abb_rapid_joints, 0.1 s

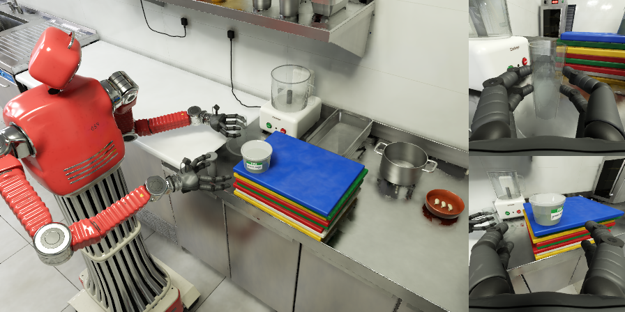R joints 68 13 -88 99 11 -18 146, 477 251 214, 32 93 -17, 94 -33 1, 122, tips 19 -70 146, 18 69 147, -18 69 147, -18 -69 147. L joints -30 7 60 107 -72 37 -168, 280 641 93, 96 26 -5, 26 -97 0, 46, tips 18 31 146, 18 -31 146, -18 -31 146, -18 31 146. Torso joints 519. Camera 1183 -477 1117, -50 59 -64, 78 62 -4
T_ROB_R: MoveAbsJ [67.7,12.9,-88.2,99.2,11.3,-18.2,146.3], vmax, fine, tool0;
T_ROB_R: g_MoveTo 122.3;
T_ROB_R: Set_thumb [18.7,-69.6,146.2];
T_ROB_R: Set_index [18.4,68.7,146.5];
T_ROB_R: Set_middle [-18.4,69.4,146.7];
T_ROB_R: Set_ring [-18.4,-69.2,146.8];
T_ROB_L: MoveAbsJ [-29.8,7.3,59.5,107.3,-71.5,37.3,-167.5], vmax, fine, tool0;
T_ROB_L: g_MoveTo 45.9;
T_ROB_L: Set_thumb [18.5,31.0,146.0];
T_ROB_L: Set_index [18.4,-30.8,146.0];
T_ROB_L: Set_middle [-18.4,-31.0,146.1];
T_ROB_L: Set_ring [-18.4,31.0,146.2];
Set_torso [519.1];

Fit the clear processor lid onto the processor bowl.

T_ROB_R: g_MoveTo 122.4;
T_ROB_R: Set_thumb [18.3,-69.0,146.3];
T_ROB_R: Set_index [18.4,69.6,146.7];
T_ROB_R: Set_middle [-18.4,68.8,146.6];
T_ROB_R: Set_ring [-18.4,-68.9,146.0];
T_ROB_L: MoveAbsJ [-30.4,7.6,59.5,108.1,-71.9,36.7,-166.3], vmax, fine, tool0;
T_ROB_L: g_MoveTo 30.9;
T_ROB_L: Set_thumb [18.5,6.7,137.6];
T_ROB_L: Set_index [18.4,4.7,132.4];
T_ROB_L: Set_middle [-18.4,4.5,132.5];
T_ROB_L: Set_ring [-18.4,-4.4,132.6];
